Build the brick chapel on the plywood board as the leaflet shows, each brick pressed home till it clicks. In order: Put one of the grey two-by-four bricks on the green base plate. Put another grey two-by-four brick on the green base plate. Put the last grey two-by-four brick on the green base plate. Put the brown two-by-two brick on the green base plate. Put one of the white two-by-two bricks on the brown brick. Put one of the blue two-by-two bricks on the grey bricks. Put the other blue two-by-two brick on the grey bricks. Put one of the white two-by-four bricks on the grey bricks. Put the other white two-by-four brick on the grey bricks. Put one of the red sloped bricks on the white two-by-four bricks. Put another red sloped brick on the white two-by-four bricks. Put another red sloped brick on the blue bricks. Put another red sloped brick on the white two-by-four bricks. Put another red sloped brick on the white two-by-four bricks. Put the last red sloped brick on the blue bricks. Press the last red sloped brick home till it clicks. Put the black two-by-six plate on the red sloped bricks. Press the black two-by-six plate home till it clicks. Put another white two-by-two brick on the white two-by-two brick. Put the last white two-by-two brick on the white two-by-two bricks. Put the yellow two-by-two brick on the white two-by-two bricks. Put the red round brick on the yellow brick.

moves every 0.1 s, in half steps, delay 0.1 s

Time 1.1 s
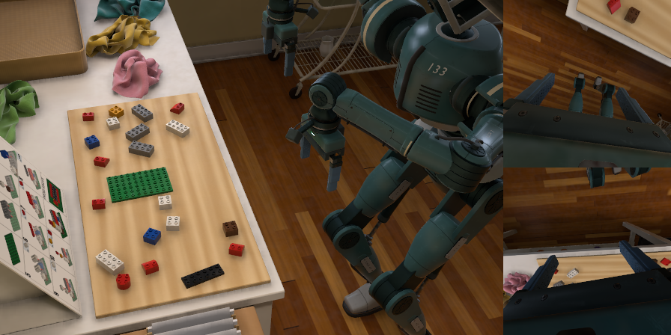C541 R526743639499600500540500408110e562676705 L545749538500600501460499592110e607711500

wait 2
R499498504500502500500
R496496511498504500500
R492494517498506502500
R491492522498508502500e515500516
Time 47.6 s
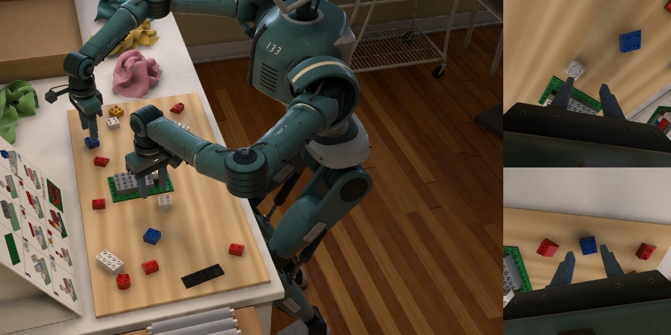C541 R398795631500600500446500584046e444722687 L448790562500600500426500433046e504730516

L501522383498444500500
L502516415498458500500
L502510447500472500500
L500504476500486500500
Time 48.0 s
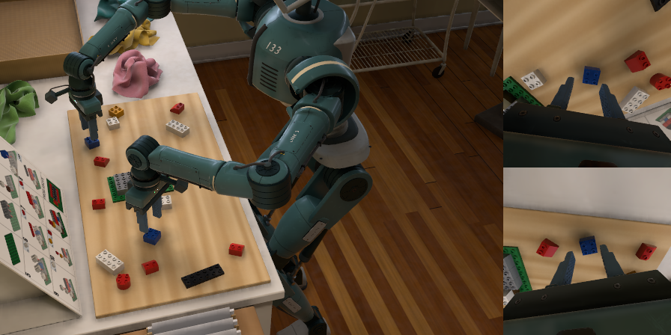C541 R398795631500600500446500584046e444722687 L448793542500600500453500412046e516731509

L499502492
hold
hold
hold
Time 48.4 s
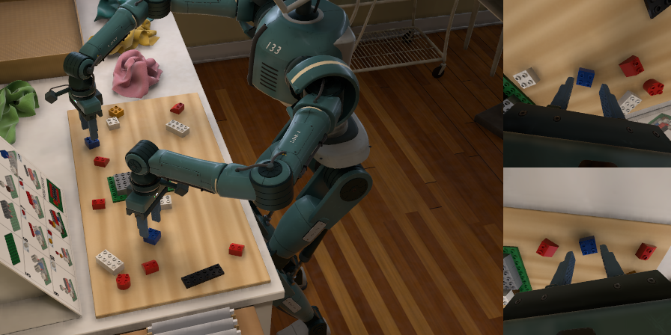C541 R398795631500600500446500584046e444722687 L448794539500600500458500409046e517732509

hold
hold
L498498502
hold
L500500500
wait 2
L502514502
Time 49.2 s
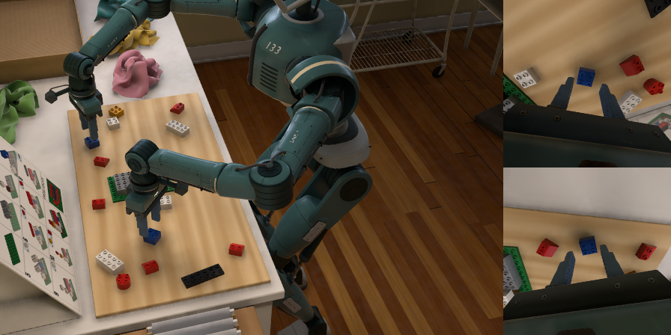C541 R398795631500600500446500584046e444722687 L448794539500600500458500409046e517732509

L505528503
L503534504
L503536504500498500500
L500526502
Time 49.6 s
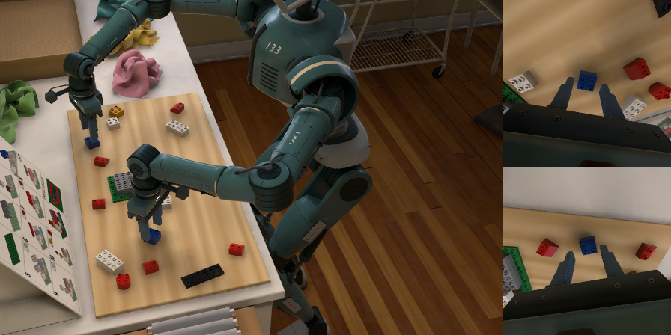C541 R398795631500600500446500584046e444722687 L449799540500600500458500409046e517733509

L500516500500500500471
L500506500
L500504500
hold
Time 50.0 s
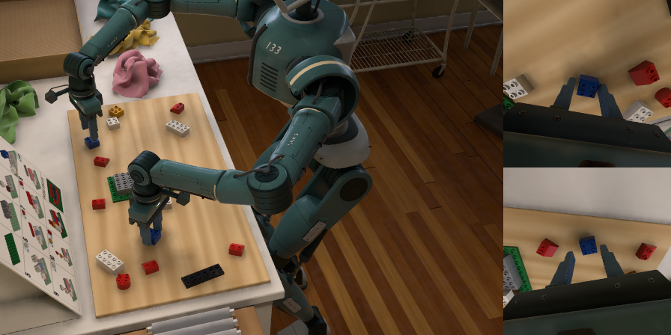C541 R398795631500600500446500584046e444722687 L449803540500600500459500409037e516735509

hold
hold
hold
L500484500
L500468502
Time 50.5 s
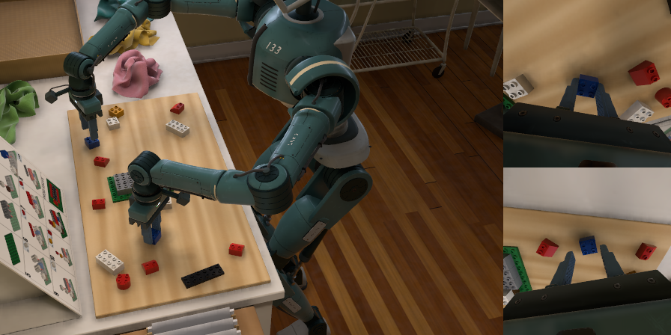C541 R398795631500600500446500584046e444722687 L449803540500600500459500409030e516735509

L496454513500506500500
L490450530500514498500
L477456562500532498500e459478520
L465470592500550500500e433482538
